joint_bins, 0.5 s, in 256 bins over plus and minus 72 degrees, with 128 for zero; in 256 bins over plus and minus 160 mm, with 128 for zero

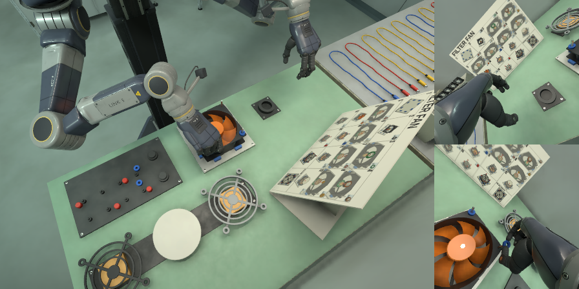R joints 25 69 -73 101 43 -84 46, 506 -20 90, 0 0 -100, 94 35 0, 6, tips 18 32 106, 18 61 108, 6 44 64, -10 42 57, -22 41 52. L joints 77 58 -52 117 59 -99 15, 423 350 146, 1 0 -100, -100 0 -1, 62, tips 15 -8 124, 23 -85 125, 6 -85 125, -10 -40 66, -22 -39 60. Torso joints 550. Base. Camera 785 -153 680, -40 24 -88, 51 86 0

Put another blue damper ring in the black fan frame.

129 126 126 128 126 130 128 0 128 128 128 128 128 128 128 128 128 128 128 128 128 128 128 128 128 128 128 128 128 128 164 128 128 128 128 128 128 128 128 128 128 128 128 128 128 128 128 128 128 128
